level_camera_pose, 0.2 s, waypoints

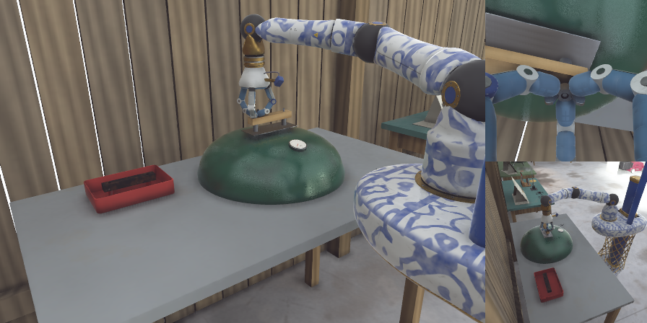R 28 290 1128, 0 100 1, -95 0 -30, 12, tips 0 -15 131, 12 5 131, -13 7 132. Base. Camera 481, -1 36 93, 100 3 0
R507573532500600501405500470012t500500500i500500500m500500500 B500500500

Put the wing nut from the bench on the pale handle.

R507573532500600501406500466016t500497500i502502500m498501499
